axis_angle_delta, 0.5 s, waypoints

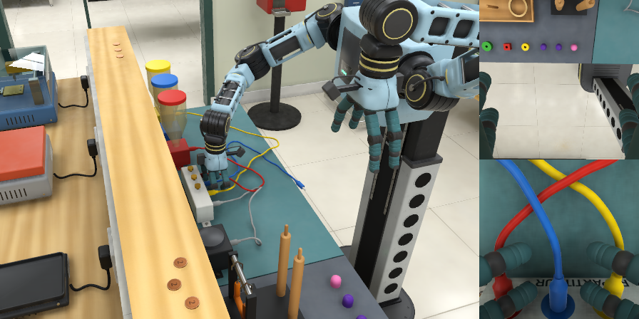R 501 -80 821, 6 1 -100, -2 100 1, 39, tips 19 -28 112, 19 28 112, -19 25 110, -19 -26 111. L 359 416 1257, 0 0 -100, 0 -100 0, 112, tips 19 66 131, 19 -66 131, -19 -66 131, -19 66 131. Base. Camera 780 987 1690, -26 -78 -57, -95 32 1

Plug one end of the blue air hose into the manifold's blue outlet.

right position: -0.7 0.0 1.8; rotation: -0.16 0.22 0.96 1.3; gripper: 3.8; thumb: 0.0 0.0 0.0; index: 0.0 0.1 0.0; middle: 0.0 0.9 0.3; ring: 0.0 -0.7 0.3
left position: 0.1 0.0 0.0; rotation: 0.82 0.57 0.03 0.1
base: 0.0 0.0 0.0
